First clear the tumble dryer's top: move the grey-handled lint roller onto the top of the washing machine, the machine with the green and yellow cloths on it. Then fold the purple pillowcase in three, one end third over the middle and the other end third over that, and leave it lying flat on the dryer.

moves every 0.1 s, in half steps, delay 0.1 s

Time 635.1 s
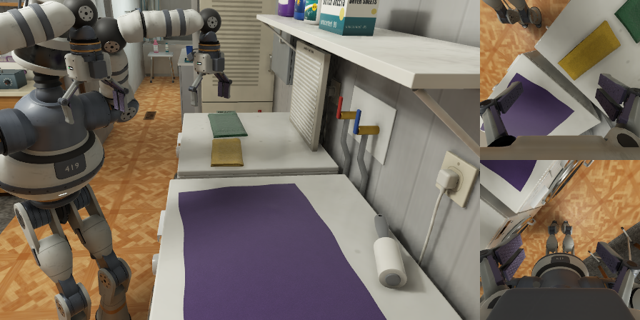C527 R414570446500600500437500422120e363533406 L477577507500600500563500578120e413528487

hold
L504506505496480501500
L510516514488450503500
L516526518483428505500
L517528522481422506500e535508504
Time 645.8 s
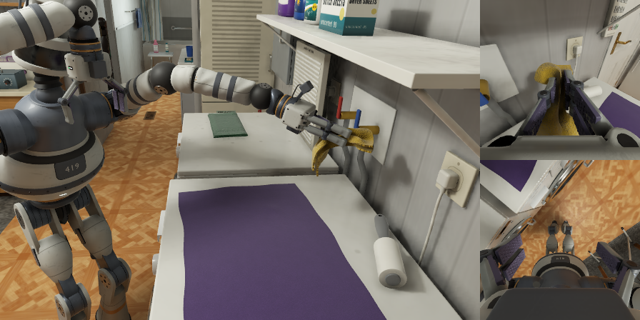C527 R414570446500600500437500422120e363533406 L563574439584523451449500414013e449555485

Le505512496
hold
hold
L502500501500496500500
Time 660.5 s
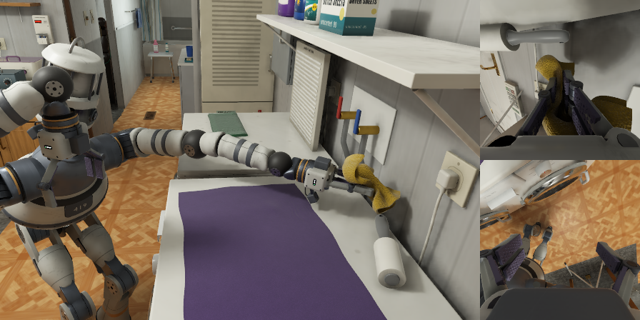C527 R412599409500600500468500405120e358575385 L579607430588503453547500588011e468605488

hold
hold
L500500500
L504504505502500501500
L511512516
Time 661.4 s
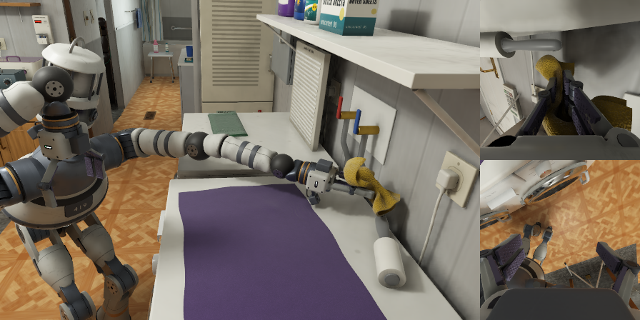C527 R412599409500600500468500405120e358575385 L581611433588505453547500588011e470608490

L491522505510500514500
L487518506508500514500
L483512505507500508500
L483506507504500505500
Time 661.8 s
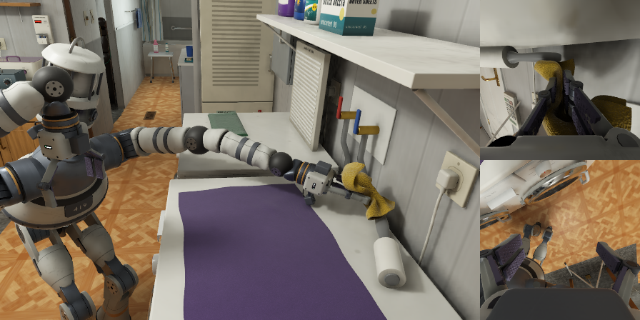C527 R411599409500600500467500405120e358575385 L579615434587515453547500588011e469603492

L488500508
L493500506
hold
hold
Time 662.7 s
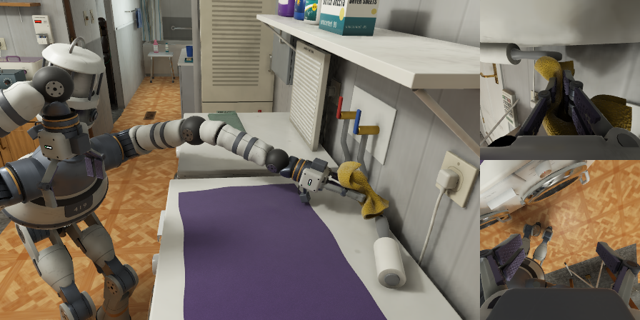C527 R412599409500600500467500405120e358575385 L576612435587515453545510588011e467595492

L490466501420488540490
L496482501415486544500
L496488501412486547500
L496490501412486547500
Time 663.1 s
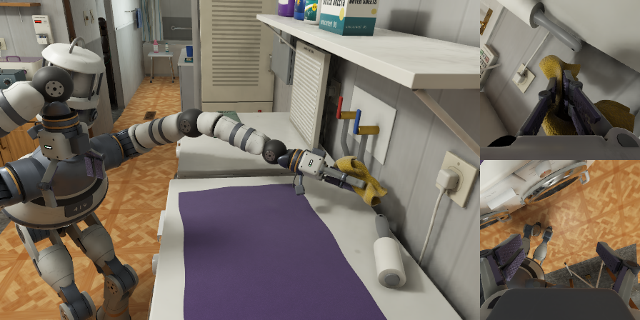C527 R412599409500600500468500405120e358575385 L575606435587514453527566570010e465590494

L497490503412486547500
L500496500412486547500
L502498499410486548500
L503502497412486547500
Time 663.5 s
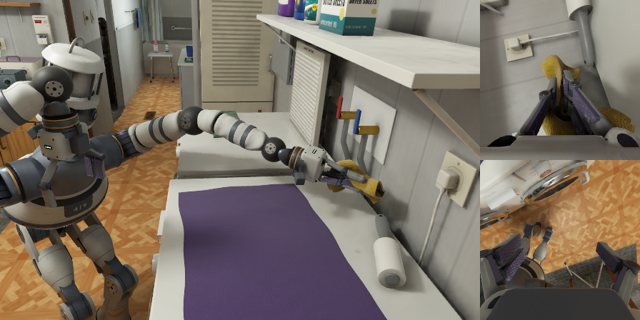C527 R411599409500600500468500405120e358575385 L574604435587514453494598517008e465589495

L506502498412486547500
L506504498412486547500
L507506496410486548500
L511510495412486547500
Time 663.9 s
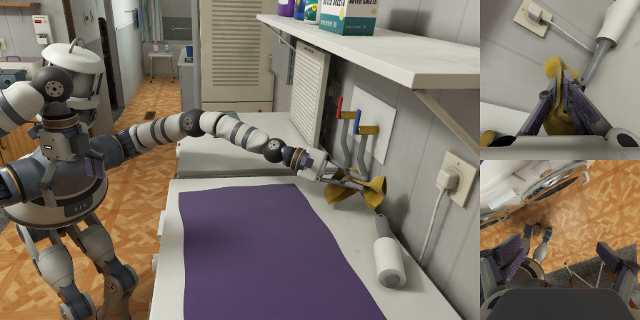C527 R412599409500600500468500405120e358575385 L575605435587514453464582456008e467591496

L517518493414486546500
L517520493419486543500e502540464
L517518493424488539500e495548456
L510508493442490530500e496540466
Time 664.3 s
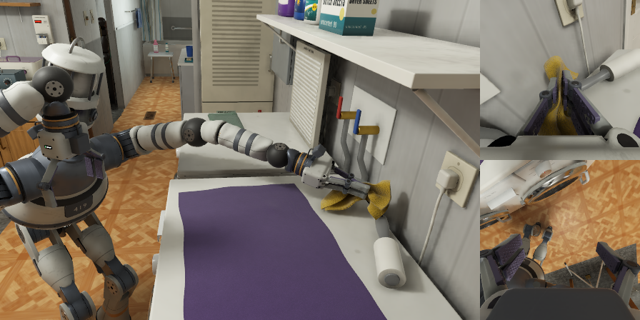C527 R412599409500600500467500405120e358575385 L578609434587514453451530418008e468597493

L503500491467496516500
hold
hold
hold
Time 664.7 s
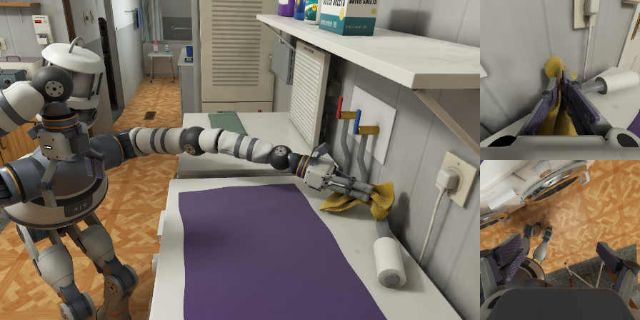C527 R411599409500600500467500405120e358575385 L579609433587514453451509413007e468603488

hold
L488482508500498506500
L473464514499498511500
L449454526499498519500
L432464533501498525500
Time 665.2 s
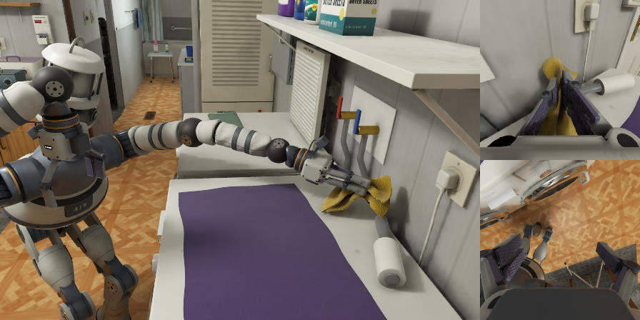C527 R412599409500600500467500405120e358575385 L576604434587517453452507413007e465596489

L425468541504498528500
L427472542504496526500
L453482533501496518500
hold
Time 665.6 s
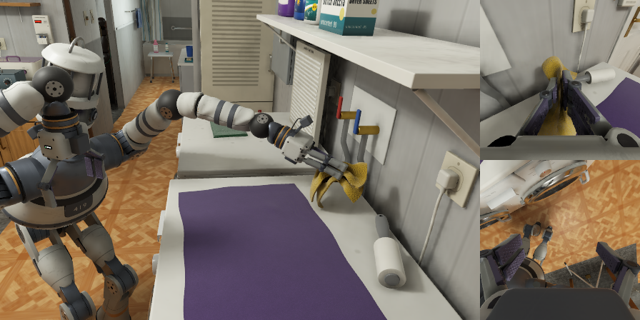C527 R411599409500600500467500405120e358575385 L562598441584532455452501412007e452575489

R502500499 L499502502
hold
hold
hold
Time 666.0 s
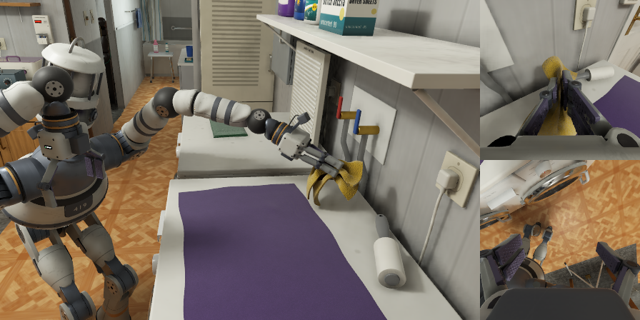C527 R412599409500600500468500405120e358575385 L561597442583534456453500412007e449573488

hold
hold
R500490500e484474511 L498488501e500492500
R499472502499500498500e478452517 L499470502e499476504
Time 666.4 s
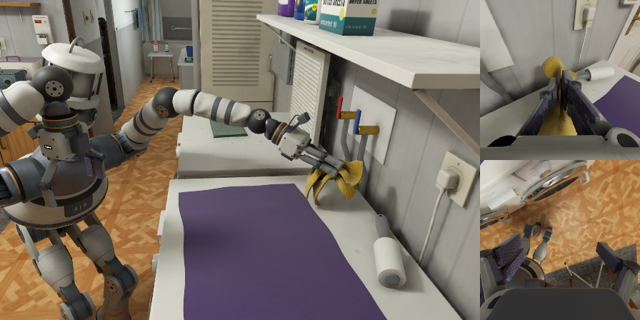C527 R412599409500600500468500405120e358575385 L561597442583534456453500412007e449573488

R497454503e480440518 L497450503e498462509
R499444502e487440519 L499440502498500501500e500458506
R500440500e490438522 L500440500e499460502
R500446500e489440518 L499446498e501462502
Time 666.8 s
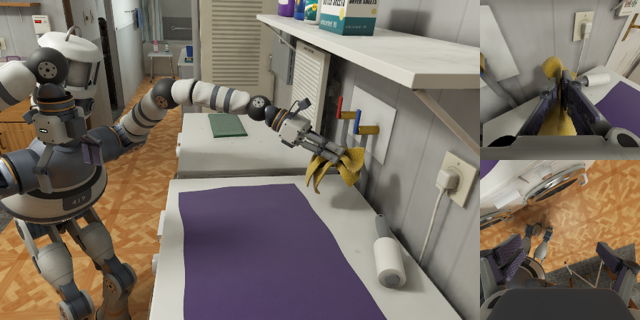C527 R411590409501600500467500405120e354564388 L560587443583533455453500412007e448567489

R500452500e488442516 L500452500e501462504
R502458499e488442516 L502460499e504462505
R501470498e487444512 L502474499e506464507
R503488497e492464507 L503496497e506478505
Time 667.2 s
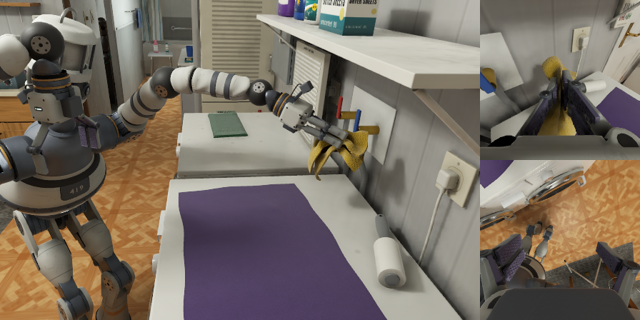C527 R411580409500600500468500405120e352551392 L561577443583533455453500412007e449559490

L501508498501500502500e505494503
hold
R498498501500500500500
hold
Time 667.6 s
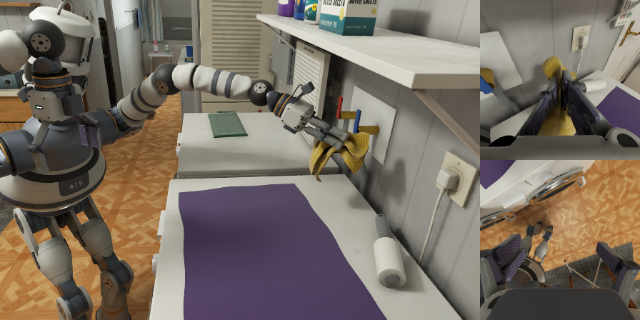C527 R412579408500600500468500405120e351547393 L561578442583534456453500412007e449556490

hold
hold
hold
hold
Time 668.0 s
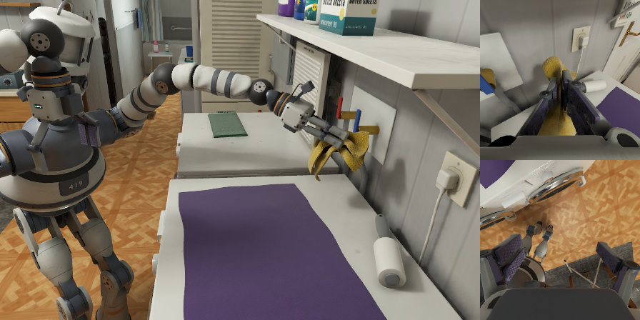C527 R412579409500600500468500405120e351547393 L561578442583534456453500412007e449556490

L500498500
hold
hold
hold
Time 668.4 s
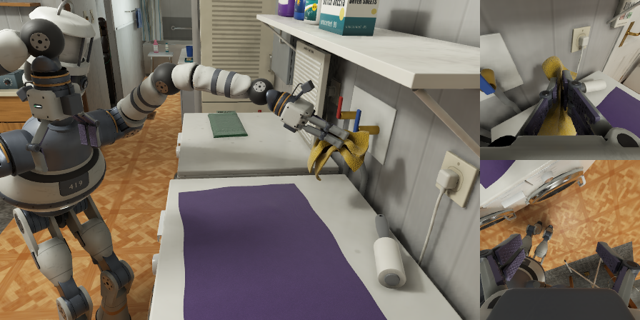C527 R412579409500600500468500405120e351547393 L561577442583534456453500412007e449556490

hold
hold
hold
hold
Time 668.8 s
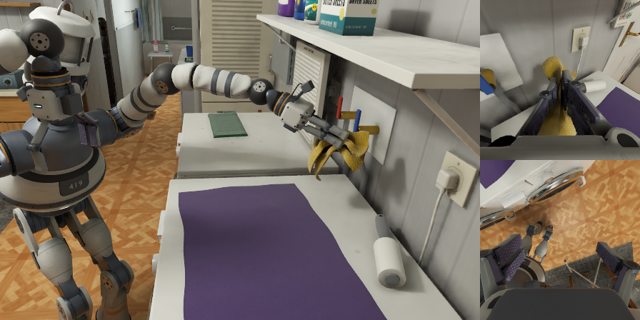C527 R412579409500600500468500405120e351547393 L561577442583534456453500412007e449556490

hold
hold
hold
hold
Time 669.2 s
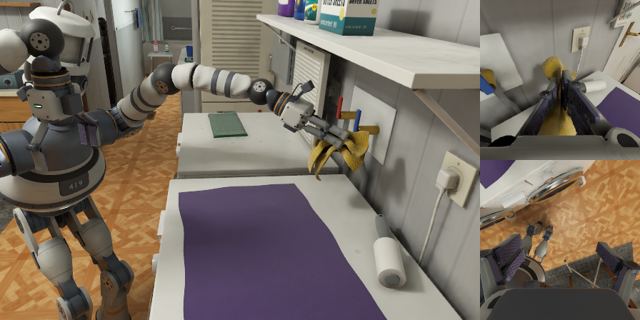C527 R412579409500600500468500405120e351547393 L561577442583534456453500412007e449556490

hold
hold
hold
hold
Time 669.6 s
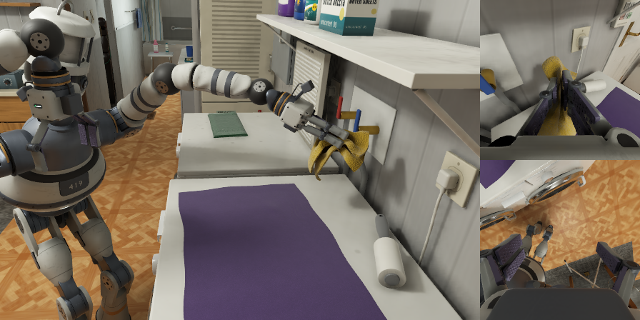C527 R412579409500600500468500405120e351547393 L561577442583534456453500412007e449556490

hold
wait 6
L500500506
L488506531499502502500
L475512555499504504500
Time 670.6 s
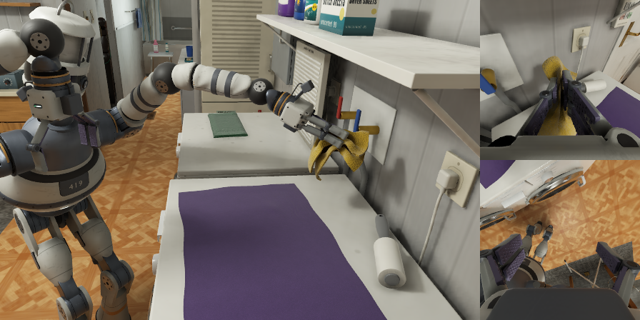C527 R412579409500600500468500405120e351547393 L561578443583534456453500412007e449556491

L466518567500506508500e478448559
R500500500 L467520564e463468501
L473514558e458484464
L476504553501502502500e463494459
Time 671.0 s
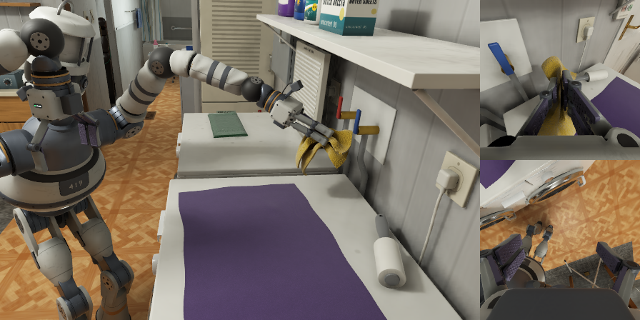C527 R412579409500600500467500405120e351547393 L555581456580537453450499413007e445547500

L475508557501504504500e472498469
L466514577499506504500e474498474
L457518594500506506500e477496480
L452518606500506506500e485496490
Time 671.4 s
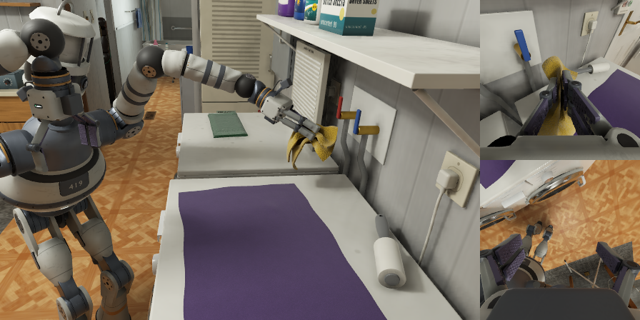C527 R412579409500600500468500405120e351547393 L549584470579538452448498415007e438546493

L452518606500506508500e497498497
L452522606500508508500e508506500
L452522606500508508500e519512501
L452522606500508508500e531518505
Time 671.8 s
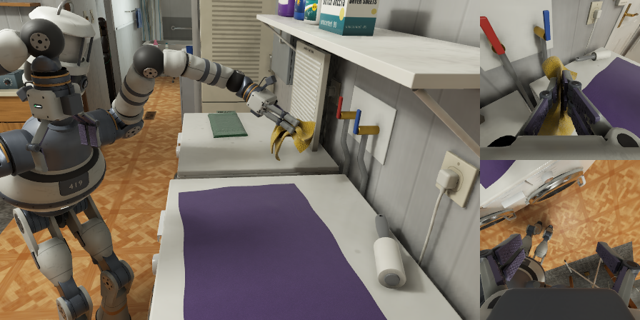C527 R412579409500600500468500405120e351547393 L539588491575542449445496417007e437545492

L451520608500508508500e541520511
L450520607500508506500e549526519
L452520606500508506500e556530527
L450522607500508508500e561534538
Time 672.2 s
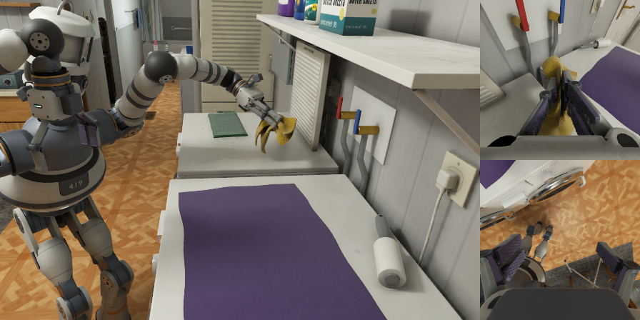C527 R412579409500600500468500405120e351547393 L529592513571545446442494419007e444549494

L450522607500508508500e555522559
L456532599500508506500e546512572
L465544586500508506500
L488564545
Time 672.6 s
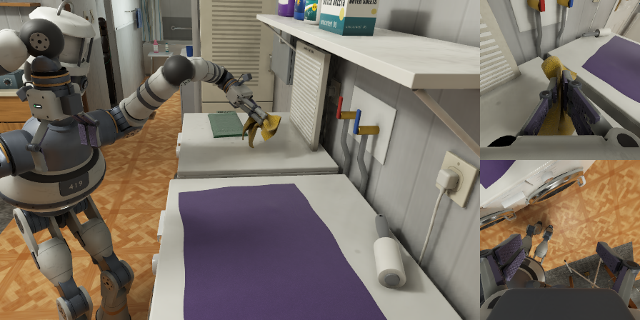C527 R412579409500600500468500405120e351547393 L519597534567548443439492421007e454553504

L512578505501502504500e531534514
L532578476e528540490
L544568464e525540484
L549560460e520536484
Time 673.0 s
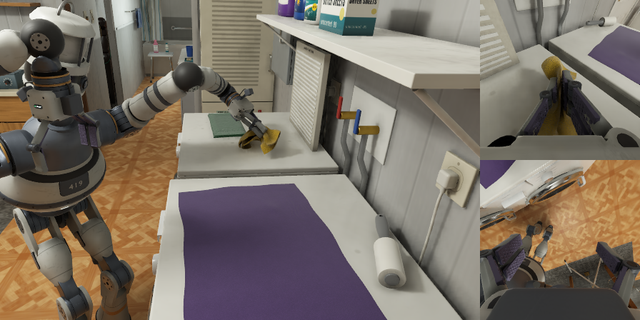C527 R412579409500600500468500405120e351547393 L523612534565549442438491422007e461559509

L547554461e516532485
L538546468e515530487
L531538476
L517524487
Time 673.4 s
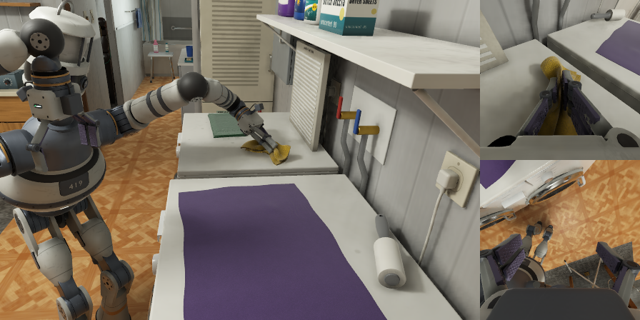C527 R412579409500600500468500405120e351547393 L531623527565550442438491422007e464566507

hold
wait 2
L501506498501502502540
L501506498501502502540
L501506498501500502540
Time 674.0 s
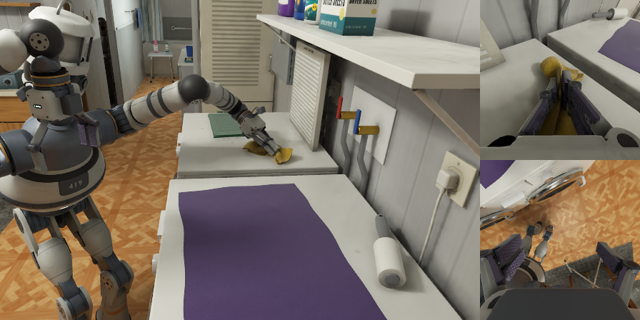C527 R411579409500600500468500405120e351547393 L533624526565549442438492422007e465567506

L501506498501500502540
L501504498501502502540
L499504498501502502540
L500502500501500502540
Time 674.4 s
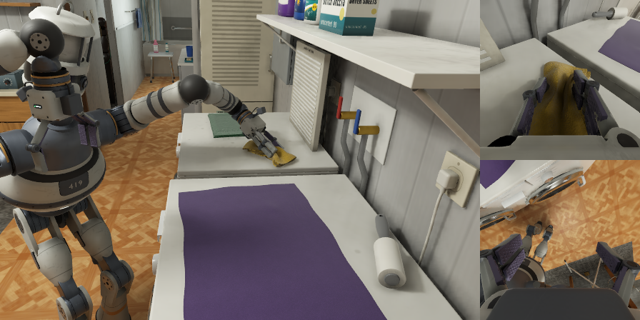C527 R412579409500600500468500405120e351547393 L533625526565549442438491422047e465568506

L500502500500500500540
L500502500502500499540
L499502498502500499540
L501500498500500500540
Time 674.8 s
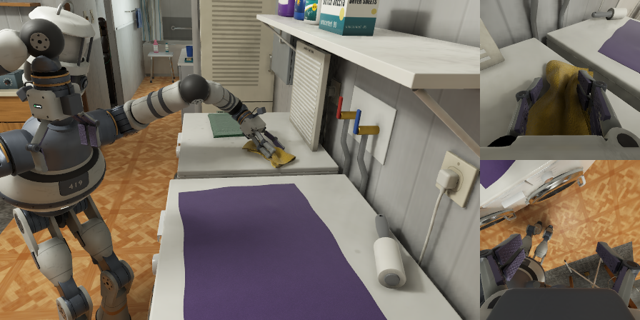C527 R412579409500600500468500405120e351547393 L533625526565549442438491422074e465568506

L500500500500500500532
hold
hold
hold
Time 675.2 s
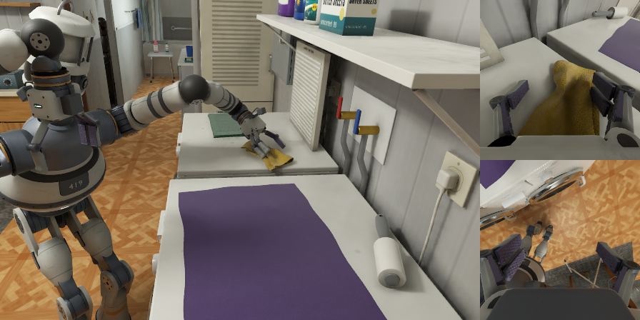C527 R412579409500600500468500405120e351547393 L533625526565549442438491422117e465568506

hold
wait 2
L489474512500508500500
L474454524500516500500
L462462532500526500500e505490546
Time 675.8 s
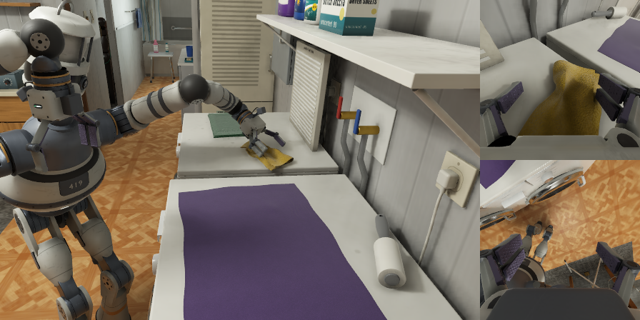C527 R412579409500600500468500405120e351547393 L532623527564550441436491423120e465567507

L456488536500534500500
L452508548500540500500e515508587
L450514557498538501500e509506595
L464510542498524501500
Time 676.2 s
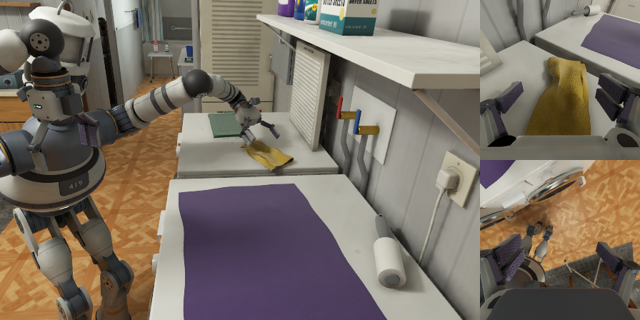C527 R412579408500600500468500405120e351547393 L524619534550550429421492439120e467566519

hold
hold
hold
hold
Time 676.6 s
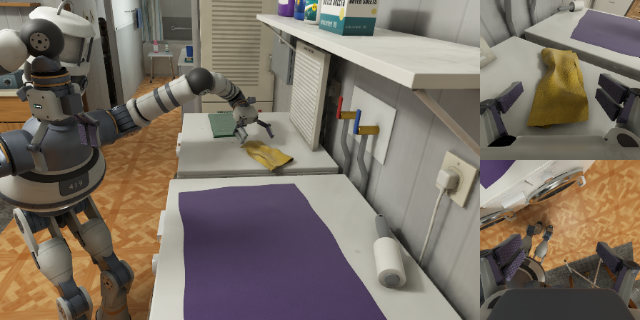C527 R412579408500600500468500405120e351547393 L519620539542549424415491448120e467566527

L495524504502500499500
L491546505
L493548506
L497534503
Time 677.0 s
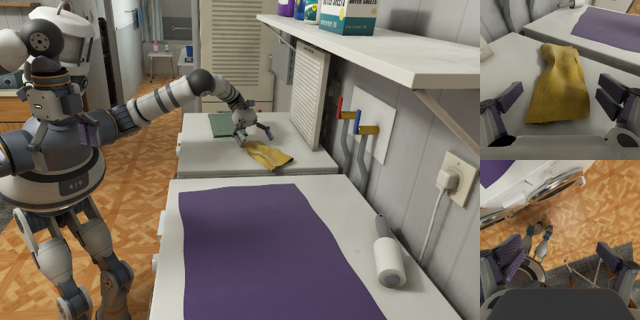C527 R412579409500600500468500405120e351547393 L518625540542550424415492448120e468568528

L498518501
hold
hold
hold
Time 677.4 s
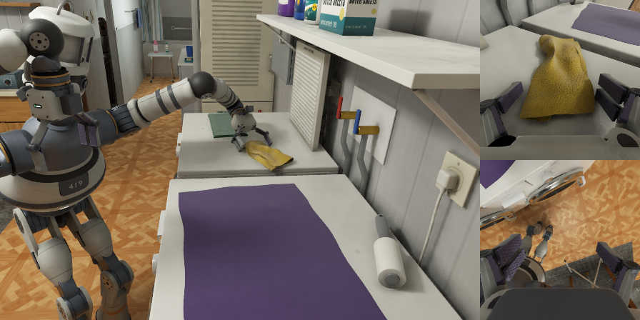C527 R412579409500600500468500405120e351547393 L518629540542549424415492448120e469570529

hold
L500504500501500502490
L500504500501500502490
L500504500501500502490
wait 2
L505508496500498500460
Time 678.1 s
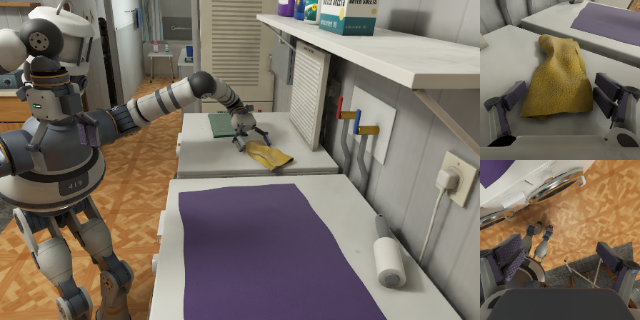C527 R411579409500600500468500405120e351547393 L517628541541550424415491448111e469570529

L505508496500498500490
L507510496502498499490
L517514495503496495490
L524518495504494493490
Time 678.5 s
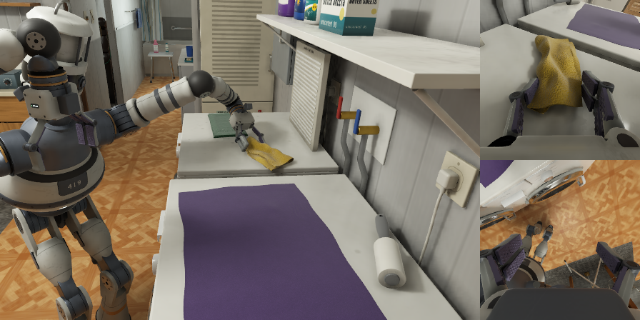C527 R411579409501600500468500405120e351547393 L516627541539550423414488450083e469570530

L513514496505494494490
L515516495505494494490
L526520496506494492490
L519518494504494493490
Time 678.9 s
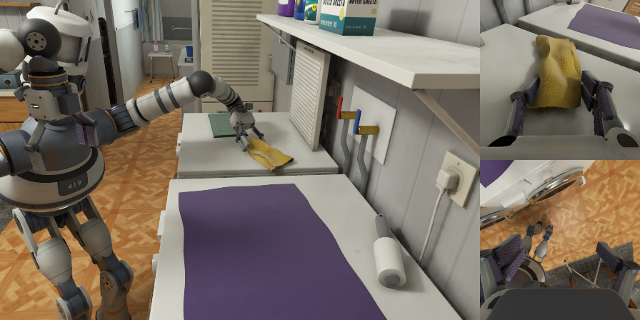C527 R411579409501600500468500405120e351547393 L516627541538550422414488450080e469570530

L513516494504494493490
L522518496505494490490
L526522496505494490490
L517518493506494492490
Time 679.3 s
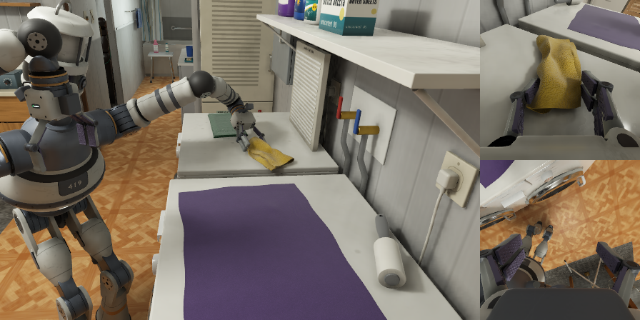C527 R411579409500600500468500405120e351547393 L516627541538550422414487450076e469570531

L515518494506494492490
L517518495506494492490
L527522498506492492490
L501506498499502502490
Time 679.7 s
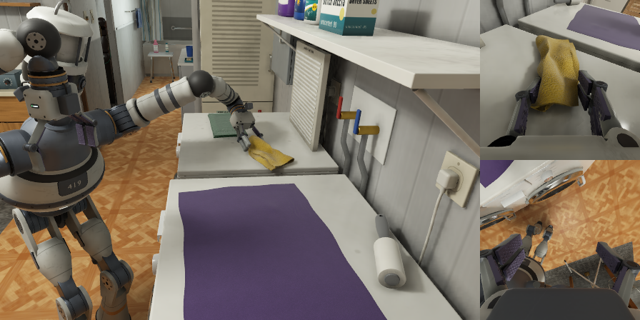C527 R411579409501600500468500405120e351547393 L516627541538550422414487450069e469570531

L497504497501502502490
L499504498502500499490
L506506498503496495490
L504506499501498498490
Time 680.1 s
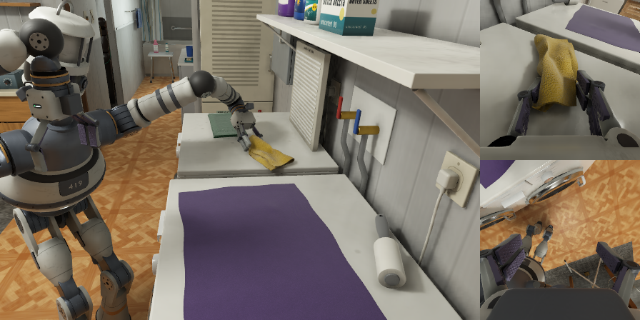C527 R411579409500600500468500405120e351547393 L515627541536550421414485452059e469570531

L504506499501498498490
L508506498502498499490
L518508499502494499490
L520508496502494499490
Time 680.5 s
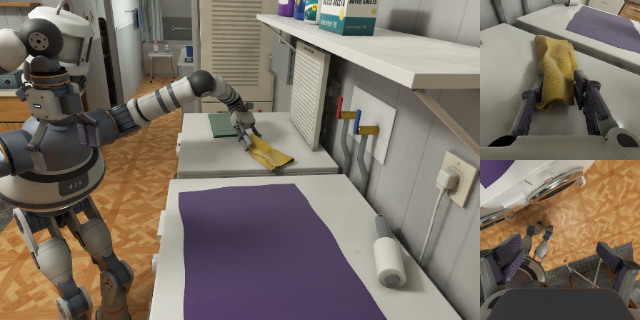C527 R411579409500600500468500405120e351547393 L515627541536549421414484451050e468569532

L525508495501492498490
L525510495501492498490
L521510494501494498490
L515510494501496498490
